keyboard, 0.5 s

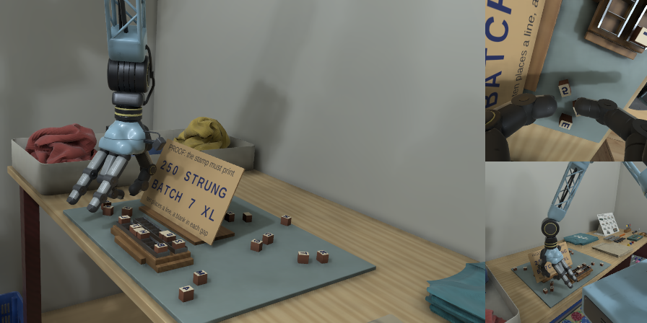R -236 384 1119, 0 100 0, -56 0 -83, 20, tips 0 -23 158, 30 123 159, 0 20 160, -30 125 157. Base. Camera 443, 2 25 97, 100 -8 0

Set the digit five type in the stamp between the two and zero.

> f26
